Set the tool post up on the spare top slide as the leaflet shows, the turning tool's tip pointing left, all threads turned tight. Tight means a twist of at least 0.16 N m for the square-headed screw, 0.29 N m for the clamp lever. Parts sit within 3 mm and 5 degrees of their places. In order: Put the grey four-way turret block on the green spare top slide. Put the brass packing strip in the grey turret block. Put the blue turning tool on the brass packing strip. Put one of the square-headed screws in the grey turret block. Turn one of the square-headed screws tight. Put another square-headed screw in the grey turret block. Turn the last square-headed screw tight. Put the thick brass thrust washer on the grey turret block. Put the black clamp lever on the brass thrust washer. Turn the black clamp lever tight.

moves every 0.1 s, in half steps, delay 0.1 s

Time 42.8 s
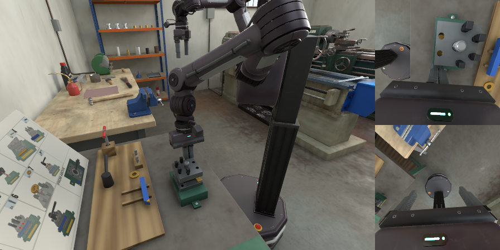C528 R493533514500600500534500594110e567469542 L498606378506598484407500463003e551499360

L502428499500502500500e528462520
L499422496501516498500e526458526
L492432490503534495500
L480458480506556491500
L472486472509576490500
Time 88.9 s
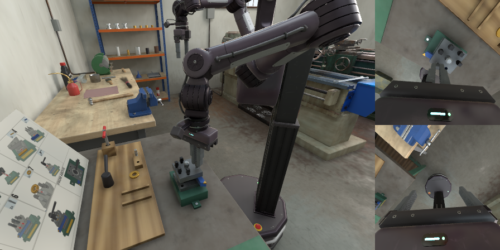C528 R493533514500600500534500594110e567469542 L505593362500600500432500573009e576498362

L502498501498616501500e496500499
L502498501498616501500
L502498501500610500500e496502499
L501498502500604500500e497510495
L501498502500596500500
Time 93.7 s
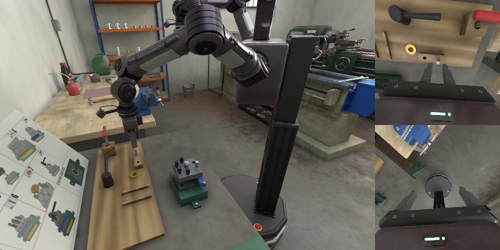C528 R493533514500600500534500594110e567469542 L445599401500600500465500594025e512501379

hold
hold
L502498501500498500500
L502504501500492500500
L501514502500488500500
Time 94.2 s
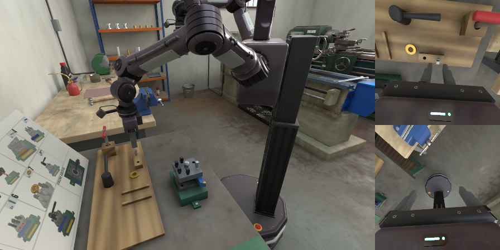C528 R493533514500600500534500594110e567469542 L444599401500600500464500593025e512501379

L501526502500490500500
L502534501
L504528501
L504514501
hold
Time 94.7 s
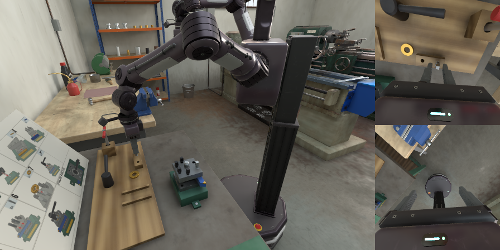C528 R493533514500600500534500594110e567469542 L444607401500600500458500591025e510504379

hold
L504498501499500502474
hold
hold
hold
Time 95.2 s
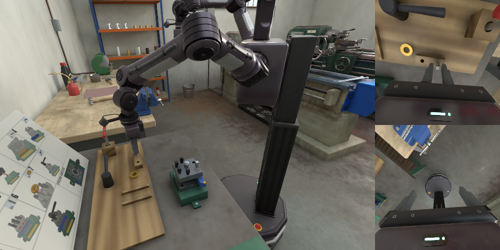C528 R493533514500600500534500594110e567469542 L444607401500600500458500591009e510504379

hold
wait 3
L502486501
L504470501
L506442500500496500500
L514416495500490500500
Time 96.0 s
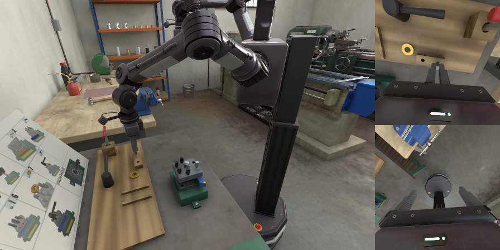C528 R493533514500600500534500594110e567469542 L444604401499600500458500591009e511503379

L533404484500470500500
L558406470501448498500e559470472
L577428459501430498500e574464472
L589456454501416498500e585462477
L594478451498412499500e588466482
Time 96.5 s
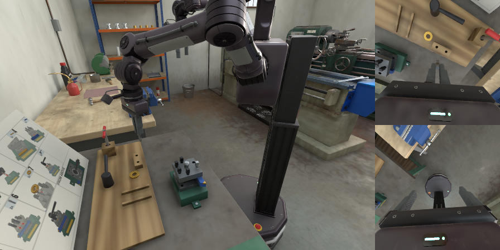C528 R493533514500600500534500594110e567469542 L455582395499600501428499569009e526495372

L594492451499412498500e586480480
L592498450501410498500e585486484
L592500450501410498500e587496484
L594500451500412500500e589506485
L592500450498414499500
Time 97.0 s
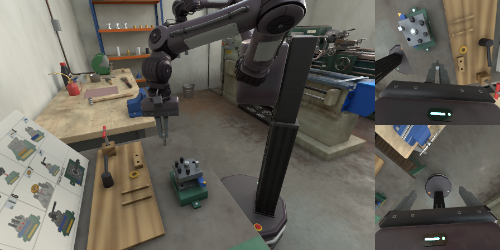C528 R493533514500600500534500594110e567469541 L483579379499600501402499483009e559491365

L585498455501420498500
L574502462501428498500
L552516475501452498500
L526528488500476500500e515520490
L509526496498490499500e500520485
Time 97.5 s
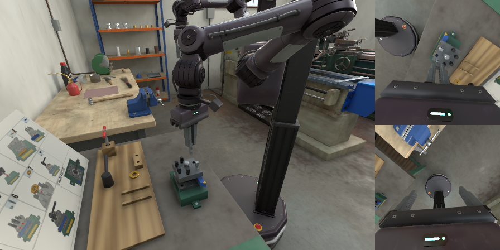C528 R493533514500600500534500594110e567469542 L501581370499600501429500430009e574493365

L504518499
L504508501
hold
hold
hold
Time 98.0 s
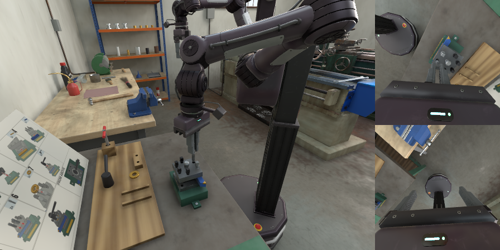C528 R493533514500600500534500594110e567469542 L502586369500600500432500426009e575496363

hold
hold
L502500501
L502504501
L504508501
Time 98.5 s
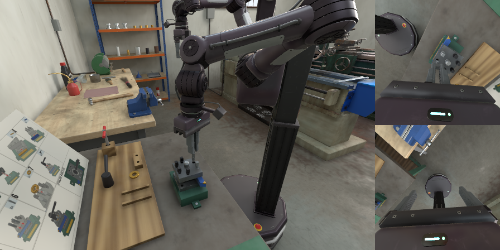C528 R493533514500600500534500594110e567469542 L502586369500600500432500427009e574496363

L504508501
L501508502
L501510502
L502510501
L504508501
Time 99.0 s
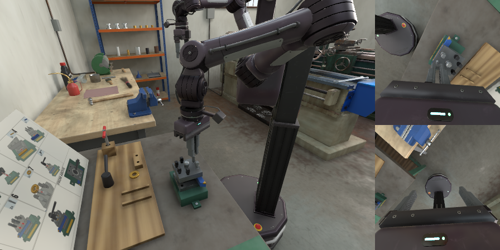C528 R493533514500600500534500594110e567469542 L502589369500600500432500427009e573497362

L504508501
L502508501
L502506501
L502504501
hold
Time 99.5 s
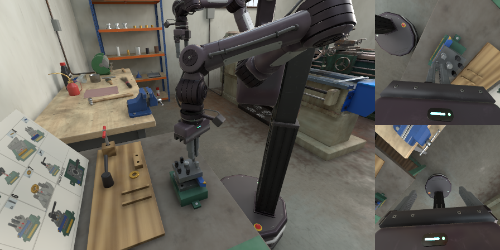C528 R493533514500600500534500594110e567469542 L502591369500600500432500427009e573498362

L502498501
hold
hold
hold
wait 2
L502498501500504500500
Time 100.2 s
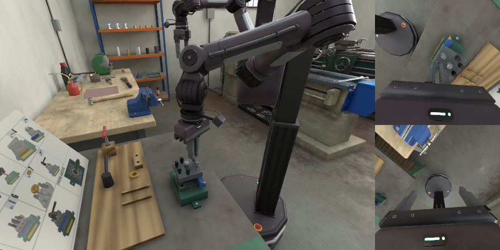C528 R493533514500600500534500594110e567469541 L502591369500600500432500427009e573498362

L502500501500524500500
L502500501500550500500
L502500501500582500500
L502500501500606500500
L502500501500614500500e498500499
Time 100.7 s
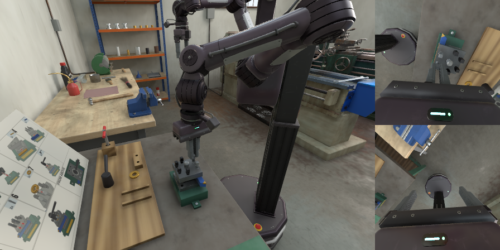C528 R493533514500600500534500594110e567469541 L502591369500600500410500457009e572496363

L502500501499616502500
L502500501499616502500e498496501
L502500501500616500500e498508493
L502500501500616500500
L502500501499616502500e498496501
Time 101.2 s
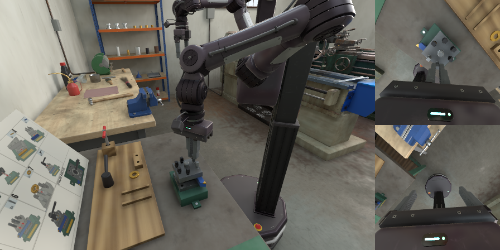C528 R493533514500600500534500594110e567469541 L502591369500600500422500562009e572495363

L502500501499616502500e500508494
L502500501500616500500
L502500501500616500500e497504497
L502500501499616502500e499508496
L502500501500616500500
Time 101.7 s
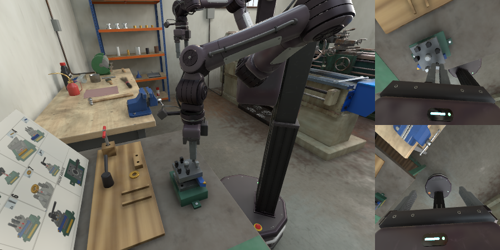C528 R493533514500600500534500594110e566469541 L502591369500600500533500594009e572495363

L502500501500616500500e497502497
L502500501500618500500e497506495
L502500501500614500500
L501500502500592500500
L501500502500564500510
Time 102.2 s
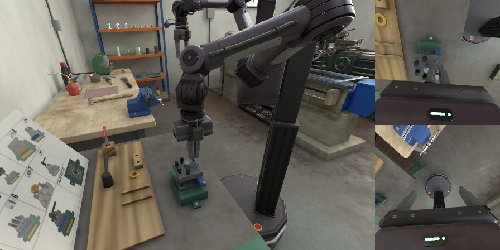C528 R493533514500600500534500594110e567469541 L502591369500600500597500523009e572494364

L502500501500534500508
hold
hold
L503498503500494500500
L503498503500462500500
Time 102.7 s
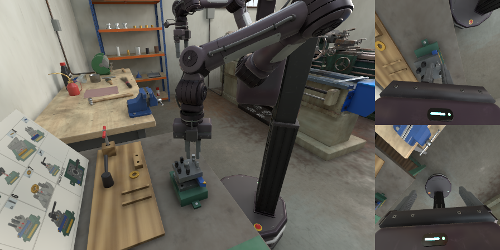C528 R493533514500600500534500594110e567469542 L502592369500600500600500493016e571492365

L503498503500428500500
L504498501500404500500
L502498501499390502500e505528483
L502498501499384502500
L502498501500382500500
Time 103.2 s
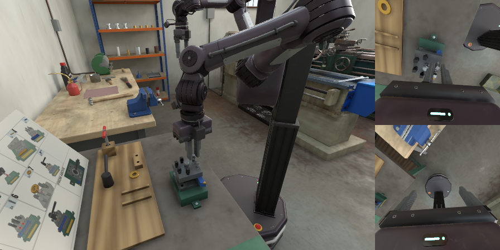C528 R493533514500600500534500594110e567469542 L502592369500600500581500559017e573496362

L504498501500384500500
L503500503500384500500
L504500501500384500500e496500499
L502498501500384500500
L502496501500384500500
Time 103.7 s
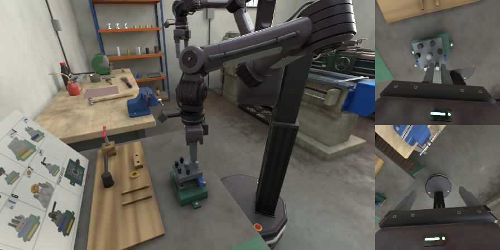C528 R493533514500600500534500594110e567469542 L502592369500600500470500595017e573500360

L502498501500384500500e496496501
L504498501500384500500
L504498501500384500500
L501498502500384500500e494498500
L502498501500384500500e492488506
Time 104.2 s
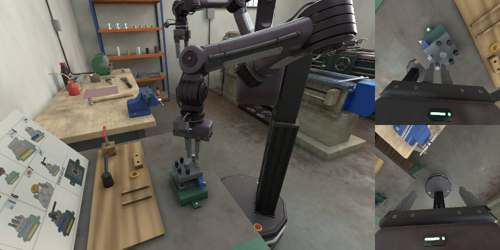C528 R493533514500600500534500594110e567469542 L502592369500600501403500525017e574501360

L502498501500384500500
L504498501500384500500e496502499
L504498501500384500500e493496502
L504498501500386500500
L501498502500396500500
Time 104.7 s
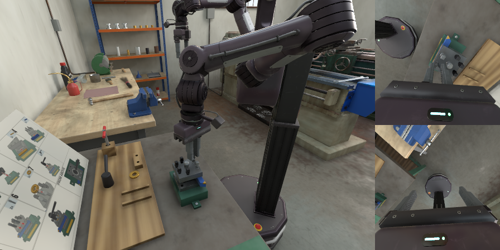C528 R493533514500600500534500594110e567469542 L502592369500600500444500417017e573501360

L501498502500412500483e493492502
L502498501500448500500
hold
hold
hold
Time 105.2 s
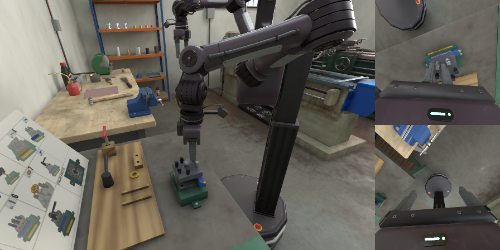C528 R493533514500600500534500594110e567469542 L502592369500600500493500400017e573500360

hold
L504500501500506500500
L504500501500538500500
L504500501500572500500
L504500501500596500500
